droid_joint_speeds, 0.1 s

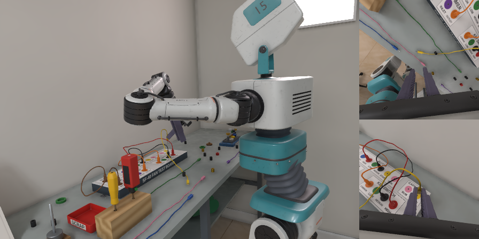R joints 80 22 -82 67 81 -45 -1, 700 -16 979, 50 50 -71, 70 -71 0, 11. L joints 100 65 -81 119 117 -94 127, 347 214 1069, -11 -27 -96, 93 -37 0, 24. Torso joints 389. Base. Camera -402 911 1324, 72 -67 -17, -69 -73 -6

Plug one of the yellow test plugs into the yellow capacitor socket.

[-0.15, -0.14, 0.01, -0.25, -0.01, 0.13, -0.16, 1.00, 0.00, 0.01, 0.00, 0.00, 0.00, 0.00, 0.00, 0.81, 0.000, 0.000, 0.000, 0.00]
